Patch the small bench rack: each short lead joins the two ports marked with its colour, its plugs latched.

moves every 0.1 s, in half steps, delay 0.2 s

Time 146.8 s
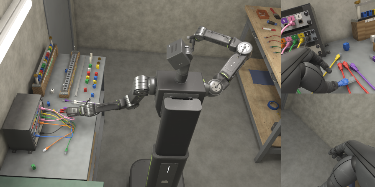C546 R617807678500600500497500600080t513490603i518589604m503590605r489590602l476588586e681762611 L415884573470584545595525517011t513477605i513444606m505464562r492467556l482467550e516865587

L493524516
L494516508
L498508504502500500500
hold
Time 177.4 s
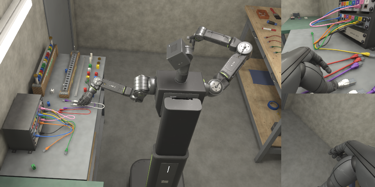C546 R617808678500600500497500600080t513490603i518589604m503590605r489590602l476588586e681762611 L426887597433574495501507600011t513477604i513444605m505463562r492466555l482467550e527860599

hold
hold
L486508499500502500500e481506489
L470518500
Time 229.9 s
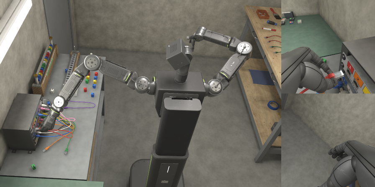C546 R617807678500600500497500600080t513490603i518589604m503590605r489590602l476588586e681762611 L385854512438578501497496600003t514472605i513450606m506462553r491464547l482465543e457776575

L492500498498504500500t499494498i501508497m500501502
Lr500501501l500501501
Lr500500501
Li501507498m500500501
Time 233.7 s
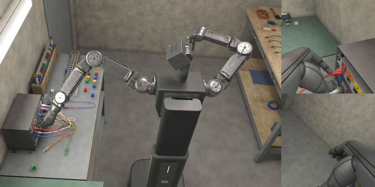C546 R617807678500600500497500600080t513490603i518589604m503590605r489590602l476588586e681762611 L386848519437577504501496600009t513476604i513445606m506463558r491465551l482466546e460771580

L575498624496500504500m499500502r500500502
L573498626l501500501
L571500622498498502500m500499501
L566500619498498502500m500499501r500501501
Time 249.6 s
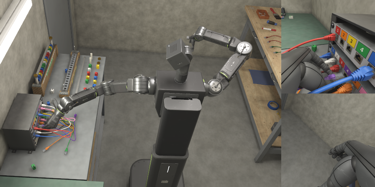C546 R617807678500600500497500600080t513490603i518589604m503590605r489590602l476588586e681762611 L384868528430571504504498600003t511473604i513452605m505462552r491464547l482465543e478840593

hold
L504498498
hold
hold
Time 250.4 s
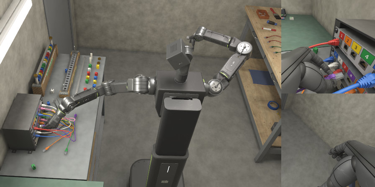C546 R617807678500600500497500600080t513490603i518589604m503590605r489590602l476588586e681762611 L386866527428569504504499600003t512473604i513451606m505462552r491464547l482465543e479841593

L490514505
L492506502t501488496
L494502500502500498500
hold
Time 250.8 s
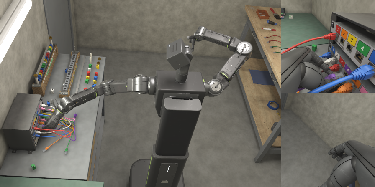C546 R617807678500600500497500600080t513490603i518589604m503590605r489590602l476588586e681762611 L384869528430571504504498600003t512473604i513451606m505462552r491464547l482465543e478840593

hold
L502498498500500500500
hold
hold
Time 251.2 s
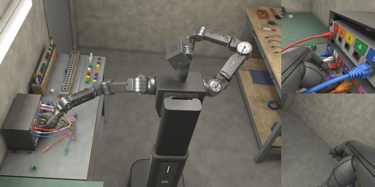C546 R617807678500600500497500600080t513490603i518589604m503590605r489590602l476588586e681762611 L383870529431572505504497600003t512472604i513451606m505462552r491464547l482465543e477839592

L502498498
L498498498
L496498498
L494498498
L492498496
L490496497
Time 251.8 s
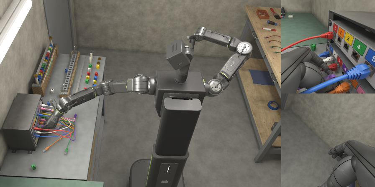C546 R617807678500600500497500600080t513490603i518589604m503590605r489590602l476588586e681762611 L382870529431572504504498600003t512472604i513451606m505462552r491464547l482465543e477839592

L488496497
hold
hold
L500502498
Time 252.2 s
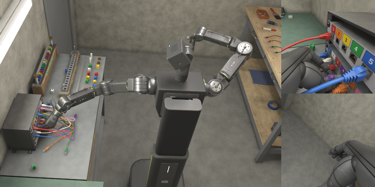C546 R618808678500600500497500600080t513490603i518589604m503590605r489590602l476588586e681762611 L381869528430572504504498600003t510472604i513451606m505462552r491464547l482465543e476839591

hold
hold
hold
hold
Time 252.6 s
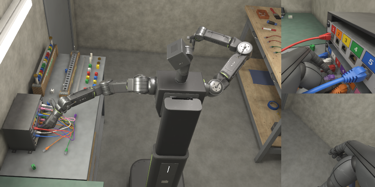C546 R618808678500600500497500600080t513490603i518589604m503590605r489590602l476588586e681762611 L381869528431572504504498600003t510472604i513452606m505462552r491464547l482465543e476838591

hold
L506502498
L514500497
L520496495500500502500
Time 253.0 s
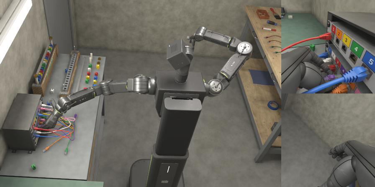C546 R617807678500600500497500600080t513490603i518589604m503590605r489590602l476588586e681762611 L381869528431572504504498600003t510472604i513451606m505462552r491464547l482465543e476839591

L522486491500500504500
L521480489500500506500
L521478489
L516484491500500504500
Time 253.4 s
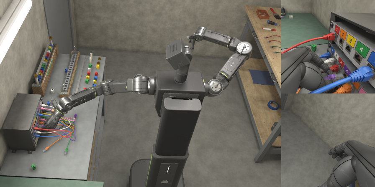C546 R617807678500600500497500600080t513490603i518589604m503590605r489590602l476588586e681762611 L383869528430571504504498600003t511473604i513451606m505462552r491464547l482465543e477839592

hold
hold
hold
hold
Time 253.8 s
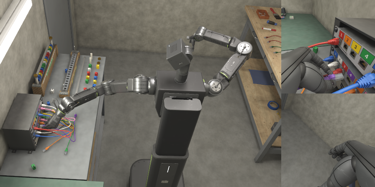C546 R617807678500600500497500600080t513490603i518589604m503590605r489590602l476588586e681762611 L386866527428570504504498600003t511473604i513451606m505462552r491464547l482465543e478840593

L498506502504496498500
L492512506506492496500
L488516509510488495500
L488516509510488495500
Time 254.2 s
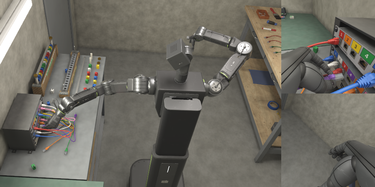C546 R617807678500600500497500600080t513490603i518589604m503590605r489590602l476588586e681762611 L386867527429570504503497600003t511473604i513451606m505462552r491464547l482465543e478840593

L490512507
L492506502
L494500500502498498500
L498498498
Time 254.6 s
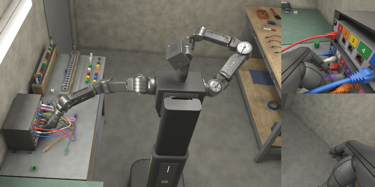C546 R617807678500600500497500600080t513490603i518589604m503590605r489590602l476588586e681762611 L384869529430571503497493600003t511473604i513451606m505462552r491464547l482465543e476837594

hold
hold
L502496500500498502500
L502494500500498504500
hold
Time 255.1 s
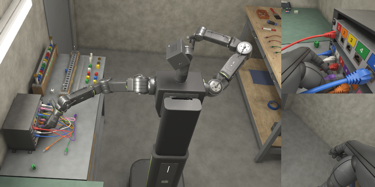C546 R617807678500600500497500600080t513490603i518589604m503590605r489590602l476588586e681762611 L383870529431572503496492600003t511473604i513451606m505462552r491464547l482465543e475836593

L500496498
L500498498
hold
hold
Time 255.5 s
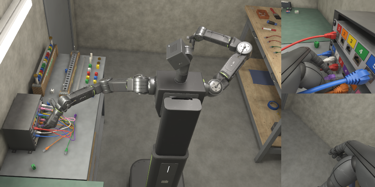C546 R617807678500600500497500600080t513490603i518589604m503590605r489590602l476588586e681762611 L383869529430571503496492600003t511473604i513451606m505462552r491464547l482465543e475836593

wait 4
L500498498
L498498498
L494498498
L492498498
L488498499
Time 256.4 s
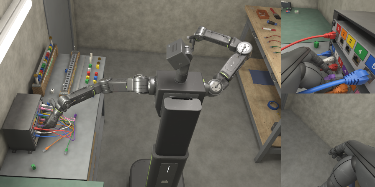C546 R617807678500600500497500600080t513490603i518589604m503590605r489590602l476588586e681762611 L382869529429571503496492600003t511473604i513451606m505462552r491464547l482465543e475836593

L490498499
hold
L498498498
hold
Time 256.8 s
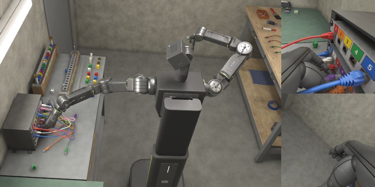C546 R617807678500600500497500600080t513490603i518589604m503590605r489590602l476588586e681762611 L381869529429571503496492600003t511472604i513451606m505462552r491464547l482465543e474836592

hold
Lt503485495i503516493
L498498498t504479492i504522490
L496498498
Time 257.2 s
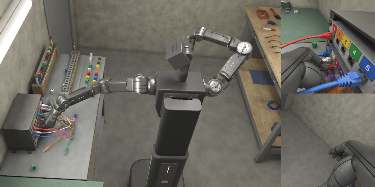C546 R617807678500600500497500600080t513490603i518589604m503590605r489590602l476588586e681762611 L380869529429571503496492600003t511472604i513451606m505462552r491464547l482465543e474835592

L492498498t504478492i504522490
L490498499
L488498499
L490498499
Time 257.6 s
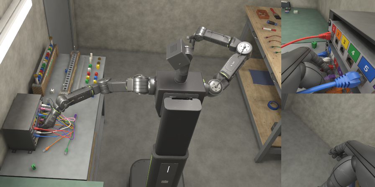C546 R617807678500600500497500600080t513490603i518589604m503590605r489590602l476588586e681762611 L380869529429571503496492600002t511472604i514452606m505462552r491464547l482465543e473835591

L490498499
L492500498
L498500498
L504500498500500502500
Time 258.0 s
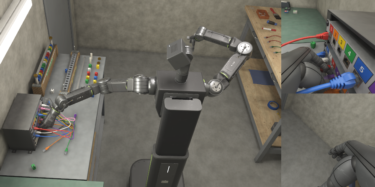C546 R618808678500600500497500600080t513490603i518589604m503590605r489590602l476588586e681762611 L378869529430571503496492600002t509471604i513451606m505462552r491464547l482465543e472835590

L508500498
hold
hold
L506498500
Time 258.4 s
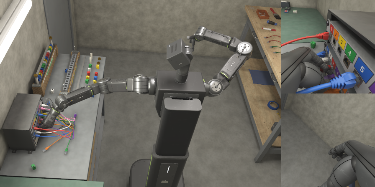C546 R617807678500600500497500600080t513490603i518589604m503590605r489590602l476588586e681762611 L378869529429571503496492600002t510471604i513451606m505462552r491464547l482465543e473835591

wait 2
L510492497t503483494i504519492
L516486497t501493498i501508498
L526474499t500501500i500499500
L534458498
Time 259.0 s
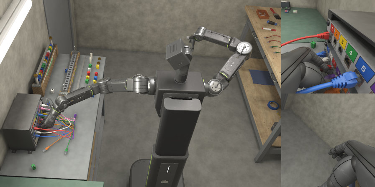C546 R617807678500600500497500600080t513490603i518589604m503590605r489590602l476588586e681762611 L379869529429570503496492600002t511471604i513451606m505462552r491464547l482465543e473835591

L534438500500502502500
L526426503498508500500t501505500i500494500m500500502r500501502l500501501
L527416511496518500500t501506500i499493500m500502504r500502505l500502504
L531416520492530500500t501504500m500501507r500500504l500501503
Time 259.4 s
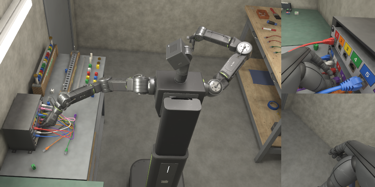C546 R618808678500600500497500600080t513490603i518589604m503590605r489590602l476588586e681762611 L383864529429570503496492600003t511472604i513451606m505462552r491464547l482465543e475834595

L540432528490540501500t501502500m500501503r500500502l501501505
L546452534488546501500m500500502r500500502
L548472536488548501500i500501499m500500502l501500503
L548484536488550503500m500500502
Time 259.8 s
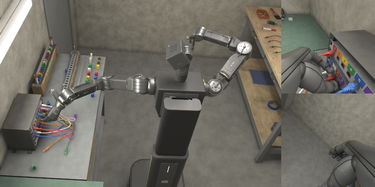C546 R617807678500600500497500600080t513490603i518589604m503590605r489590602l476588586e681762611 L387851532430571510509495599010t512477604i512444606m505463558r491465551l482467546e477834598

L548490536488550503500i500501500m500500502r500500502l500500501
L548494536488550501500m500500502l500500501
L548496536488550501500r500500502
L548498536488550501500m500500502
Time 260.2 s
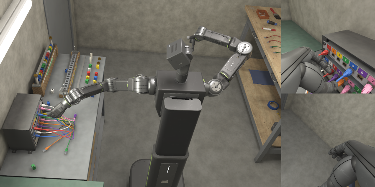C546 R617807678500600500497500600080t513490603i518589604m503590605r489590602l476588586e681762611 L395848538434571523535502594010t512477604i513444605m505464560r491466553l482467549e484841599

L548500536488550501500
L546504536488550501500
L546506534488548501500
L544508534488548501500e525526485
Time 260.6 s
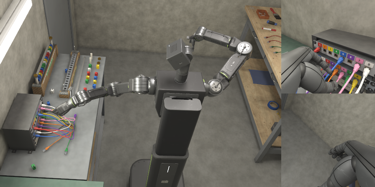C546 R617807678500600500497500600080t513490603i518589604m503590605r489590602l476588586e681762611 L402848545441573535559508581010t512477604i513445606m506464562r491466555l482467550e490848597

L538506528490542501500e483444553
L531506526492536500500e436344610
L529510524494532500500e392238622
L533524524492534498500e378190575
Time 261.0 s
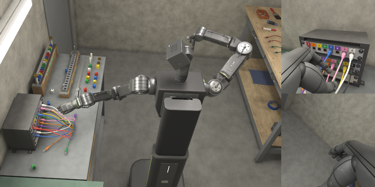C546 R617807678500600500497500600080t513490603i518589604m503590605r489590602l476588586e681762611 L409849551451576544577514562010t512477604i513445606m506464562r491466555l482467550e493851596

L538538528490538499500e380194498
L544552530490544497500e388218422
L546564534488548497500e403278373
L548580538488550499500e418352354
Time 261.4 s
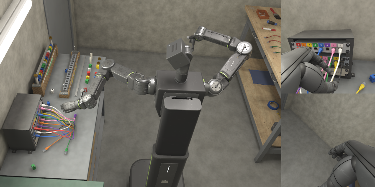C546 R617808678500600500497500600080t513490603i518589604m503590605r489590602l476588586e681762611 L414851555459577549587517547010t512477604i513445606m506464562r491466555l482467550e476809610

L546600542488548499500e432430355
L538610536490542501500e441486363
L527612525494530500500e449522374
L517604513496518500500e460536388
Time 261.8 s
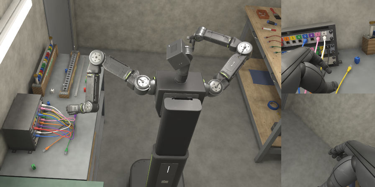C546 R617807677500600500497500600080t513490603i518589604m503590605r489590602l476588586e681762611 L421863561472581552596519523010t512477604i513445606m506464562r491466555l482467550e461780590

L508590506e471544411
L506566502
L504538500
hold
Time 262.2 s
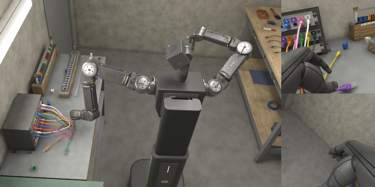C546 R617807678500600500497500600080t513490603i518589604m503590605r489590602l476588586e681762611 L425881564479582553598519510010t512477604i513445606m506464562r491466555l482467550e454784571

hold
hold
hold
hold
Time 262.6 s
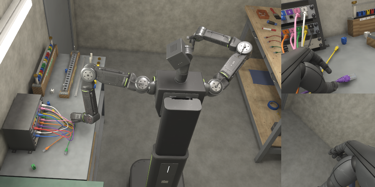C546 R617807678500600500497500600080t513490603i518589604m503590605r489590602l476588586e681762611 L425885564479582553598519509010t512477604i513445606m506464562r491466555l482467550e453788567

Ll501501500
Le503506510
L502498498e503510520
Le504512530
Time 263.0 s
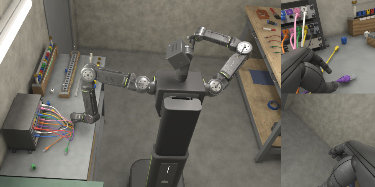C546 R617807678500600500497500600080t513490603i518589604m503590605r489590602l476588586e681762611 L425885564479582553598519509010t512477604i513445606m506464562r491466555l482467550e453787567

Le506518540
Le506518538
hold
Le505512522
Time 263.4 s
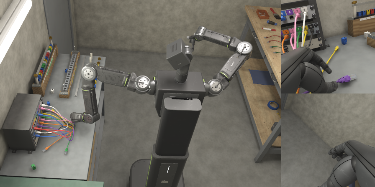C546 R617807678500600500497500600080t513490603i518589604m503590605r489590602l476588586e681762611 L425885564479582553598519509010t512477604i513445606m506464562r491466555l483468550e454789571

Ll500500499
hold
hold
hold
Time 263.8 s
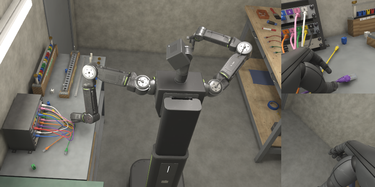C546 R617808678500600500497500600080t513490603i518589604m503590605r489590602l476588586e681762611 L425885564479582553598519509010t512477604i513445606m506464562r491466555l483468550e454791575

L499508514l500499500e497498490
L497516528500502502500e495494478
L494524538e492496464
L494526540500504502500e492498460
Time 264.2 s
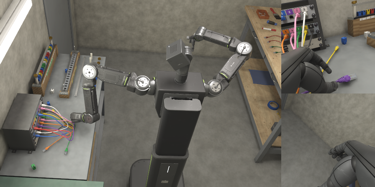C546 R617807678500600500497500600080t513490603i518589604m503590605r489590602l476588586e681762611 L425886565479582553598519509010t512477604i513445606m506464562r491466555l482467550e454791575

L494526534l500501500e492502462
L495522526
L497514514
hold
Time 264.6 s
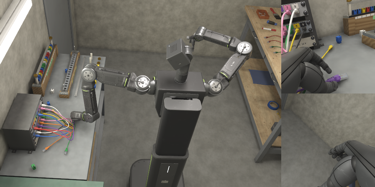C546 R617807678500600500497500600080t513490603i518589604m503590605r489590602l476588586e681762611 L424890571479582553598520507010t512477604i513445606m506464562r491466555l482467550e453791570

hold
Lt500498500i500504500
Lt500496500i500506500
Li501506500
